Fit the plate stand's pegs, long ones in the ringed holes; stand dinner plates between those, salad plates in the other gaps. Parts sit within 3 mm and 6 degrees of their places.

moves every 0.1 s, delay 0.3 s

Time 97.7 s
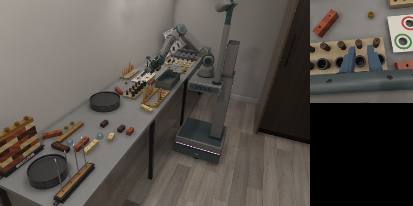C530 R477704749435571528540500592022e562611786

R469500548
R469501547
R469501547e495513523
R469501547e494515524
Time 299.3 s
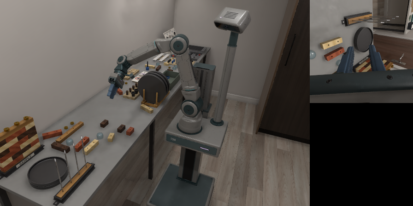C530 R438657540470566432473425439028e535583563

B572500499
B571500499
B569500500
B568500500
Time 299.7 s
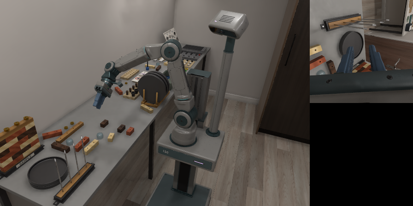C530 R425657511469566432473425439028e522583534

B565500500
B563500500
B560500500
B557500500
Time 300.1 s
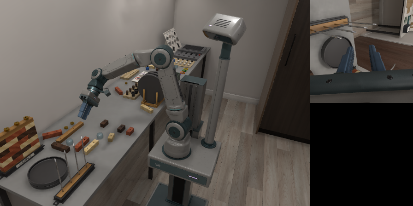C530 R413657485469566432473425439028e510583508

B554500500
B551500500
B548500500
B545500500
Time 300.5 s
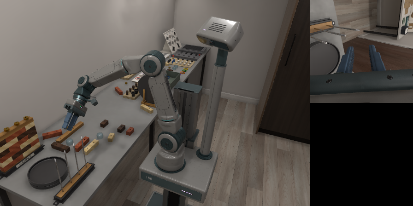C530 R403657463469566432473425439028e500583486

B542500500
B538500500
B534500500
B530500500
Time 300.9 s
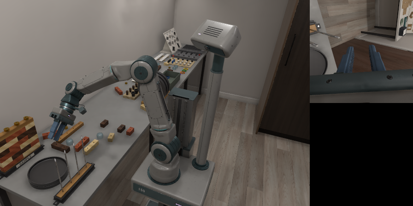C530 R395657445469566432473425439028e492583468

B527500500
B523500500
B519500499
B514500499
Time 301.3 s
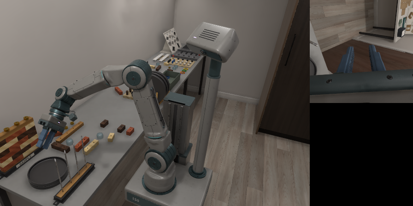C530 R389657433469566432473425439028e486583456

B510500500
B507500500
hold
hold
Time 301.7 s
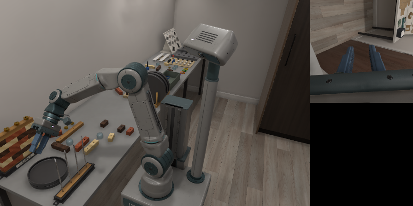C530 R386657428469566432473425439028e483583450

hold
R494511507503500496500
R487523513507500492500
R479533520510500489500
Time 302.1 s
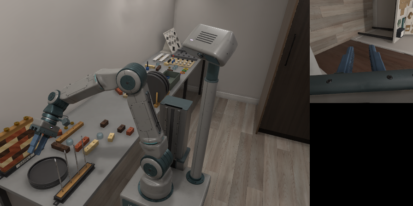C530 R386657427469566432473425439028e483583449

R477538523512500487500
R477540524513500486500
R476541524513501486500
R476540525513501486500
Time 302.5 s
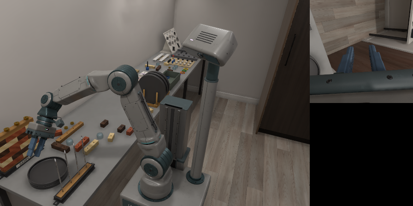C530 R379669435481578441463438431028e470588454

R477540525513501486500
R477540525513500486500
R477539525513500486500
R476539525513501486500
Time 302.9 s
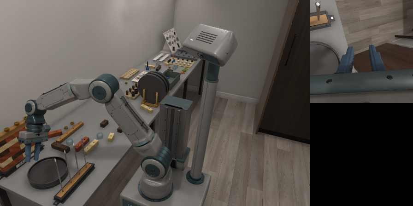C530 R370686446499590456451461422028e451600455

R478539525513501487500
R482539521512500488500
R486538516510500489500
R491538510
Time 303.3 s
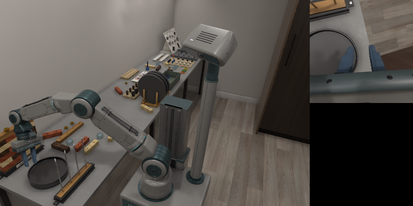C530 R360703456518594472445487418028e432621454

R495537505502500498500
R499533502
R500529500
R500517499
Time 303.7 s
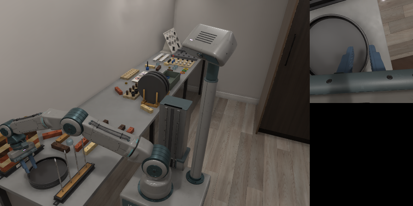C530 R356719462529594481444500417028e422639454

hold
hold
R500500500
R499500499
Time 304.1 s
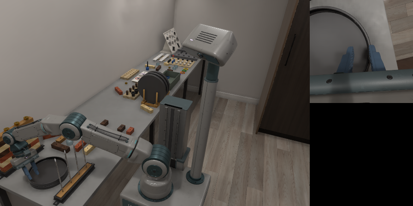C530 R356727461529594481444500417028e420642454

R497500491
R494500484
R495500487
hold
hold
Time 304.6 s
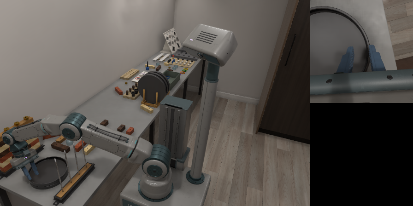C530 R355727459528594481444500417028e420643453

hold
R500501500
R500503500
R501505501
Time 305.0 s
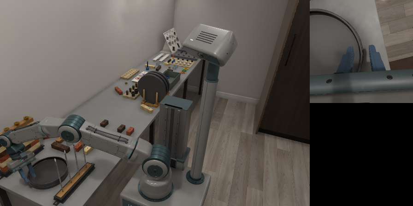C530 R354727457528594481444500417028e420644452

R501505501
R501505500
R500506500
R500506500
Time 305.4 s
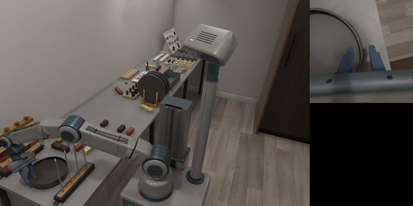C530 R354729457528594481444500417028e419644452

R500506500
R500506500
R500506500
R500506500
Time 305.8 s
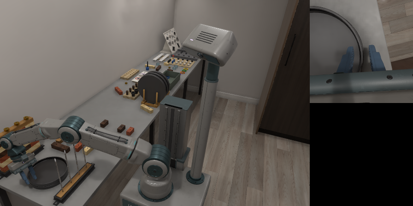C530 R354731457528594481444500417028e419646452

R500505500
R500505500
R500505500
R500506500
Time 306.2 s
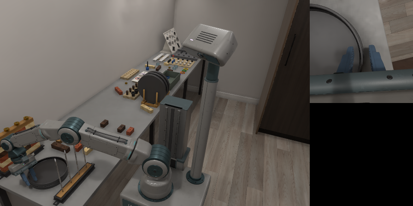C530 R354734457528594481444500417028e419647452

R500500500
hold
hold
hold
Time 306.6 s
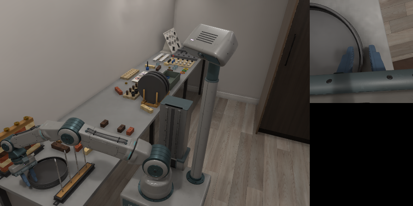C530 R354734457528594481444500417028e418648452

hold
hold
R500500499500500500472
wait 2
R500500500
